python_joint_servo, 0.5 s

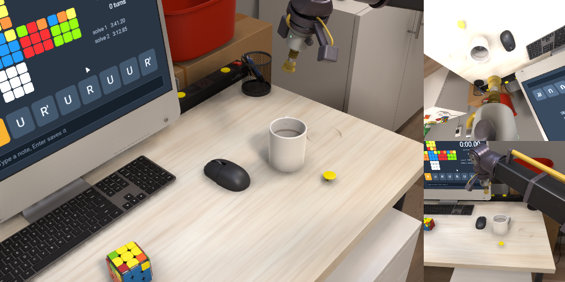R joints -53 104 115 116 -14 -94 -113, 520 548 270, 29 -1 -96, 27 96 7, 40. Torso joints 519. Camera 51 1211 698, 58 -57 -59, -72 -69 -5
arm.servo_j([-0.925, 1.820, 0.115, 0.116, -0.240, -1.647, -1.968])
arm.gripper.move(0.040)
torso.move(0.519)

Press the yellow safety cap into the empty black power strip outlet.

arm.servo_j([-0.915, 1.785, 0.097, 0.098, -0.189, -1.533, -1.767])
